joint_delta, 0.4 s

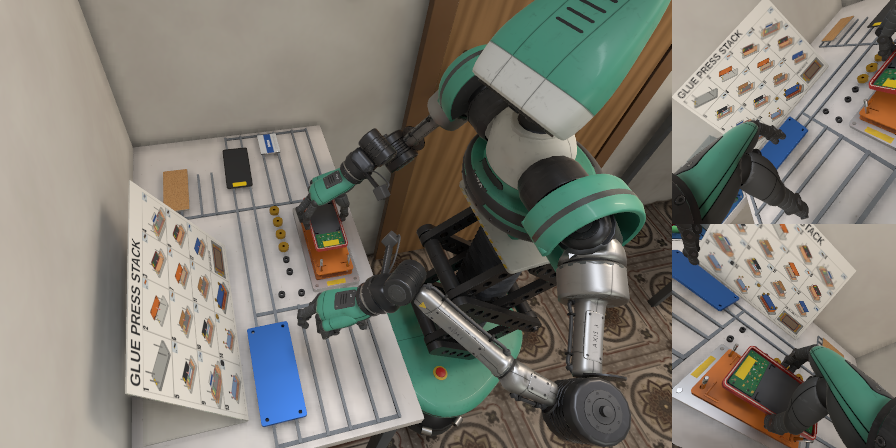R joints 33 17 -34 131 6 -109 39, 449 -78 97, 2 0 -100, 100 0 2, 69, tips 15 4 125, 24 88 126, 6 88 125, -10 43 56, -22 41 51. L joints 59 64 -46 124 59 -73 34, 496 191 119, -1 0 -100, -95 32 1, 96, tips 15 9 124, 24 -102 125, 7 -102 125, -10 -40 66, -21 -39 60. Torso joints 209. Base. Camera 647 577 948, -20 -59 -78, -97 25 6

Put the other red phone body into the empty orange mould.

R458513483487481552513485t501517499i499493500m500491499r500499500l500500500 L499501500500501501500500t500500500i500501500m500500500r500500500l500500500 B500500500
